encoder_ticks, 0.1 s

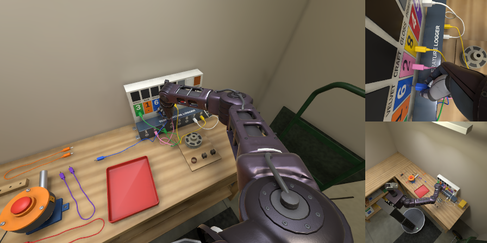R joints 69 47 -81 68 67 -60 160, 638 -281 124, 69 39 -61, -30 -62 -73, 1, tips 9 29 105, 13 48 106, 6 38 53, -8 36 47, -18 35 43. Torso joints 763. Base. Head -37 46. Camera 114 -23 638, 56 -43 -71, -60 -80 1
2837,2581,1128,2827,2811,1365,3870,1,9,29,105,13,48,106,6,38,53,-8,36,47,-18,35,43,763,0,0,2048,1628,2571

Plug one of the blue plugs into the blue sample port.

2837,2578,1128,2822,2811,1367,3868,0,15,51,97,18,25,96,6,37,53,-9,36,46,-18,34,43,763,0,0,2048,1628,2571
